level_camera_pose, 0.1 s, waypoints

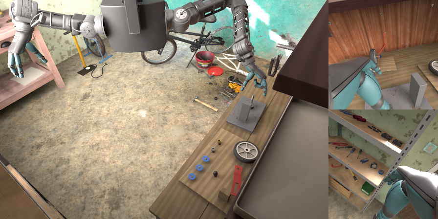R -562 479 757, 12 99 -8, -49 -1 -87, 96, tips 15 -12 123, 21 106 124, 4 106 125, -13 107 122. L 407 740 851, -16 91 -38, -88 4 47, 67, tips 15 10 124, 15 -101 124, 6 -43 74, -10 -40 66. Base. Camera 882, -4 70 71, 100 6 0
R360620439512599492451499413096t500500500i500500500m500500500r500500500 L602685463484591462412504547067t500500500i500500500m500500500r500500500 B500500500

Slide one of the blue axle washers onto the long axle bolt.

L598681458484591462412504546048t500487501i500517493m500500499 B501500500
